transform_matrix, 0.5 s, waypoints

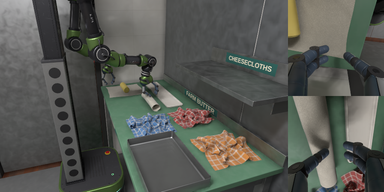R 480 -116 877, 40 -1 -91, 91 -3 40, 29, tips 0 -23 145, 12 23 147, -12 23 147. L 238 302 851, 6 0 -100, -100 0 -6, 29, tips 0 24 146, 12 -22 147, -12 -23 147. Base. Camera 36 -1312 1393, 28 88 -39, 95 -31 -1
right matrix: 0.027 0.914 0.404 0.480 1.000 -0.027 -0.007 -0.116 0.005 0.404 -0.915 0.877; gripper: 0.029; thumb: 0.000 -0.023 0.145; index: 0.012 0.023 0.147; middle: -0.012 0.023 0.147
left matrix: 0.004 -0.998 0.058 0.238 -1.000 -0.004 -0.003 0.302 0.003 -0.058 -0.998 0.851; gripper: 0.029; thumb: 0.000 0.024 0.146; index: 0.012 -0.022 0.147; middle: -0.012 -0.023 0.147
base: 0.000 0.000 0.000

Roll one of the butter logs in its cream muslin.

right matrix: 0.027 0.913 0.406 0.493 1.000 -0.027 -0.007 -0.116 0.004 0.406 -0.914 0.877; gripper: 0.031; thumb: 0.000 -0.025 0.146; index: 0.012 0.022 0.147
left matrix: 0.004 -0.998 0.059 0.238 -1.000 -0.004 -0.002 0.302 0.003 -0.059 -0.998 0.851; middle: -0.012 -0.022 0.147
